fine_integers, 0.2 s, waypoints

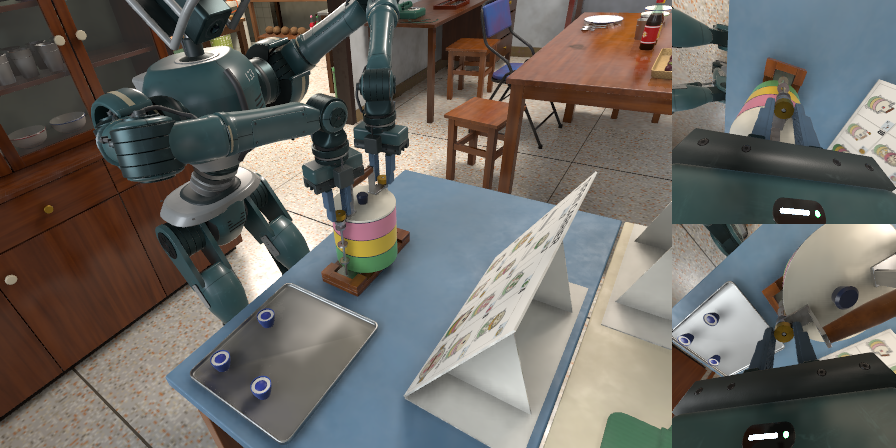R 422 -36 191, 0 0 -100, 32 95 0, 26. L 423 130 190, 0 0 -100, 100 7 0, 26. Base. Camera 899 -582 667, -55 61 -57, 79 60 -11
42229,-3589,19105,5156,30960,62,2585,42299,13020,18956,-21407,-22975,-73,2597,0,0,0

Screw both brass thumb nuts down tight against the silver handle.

42135,-3608,19006,12471,28833,18,1635,42293,13024,18959,-26291,-17195,-73,1633,5,-2,-1
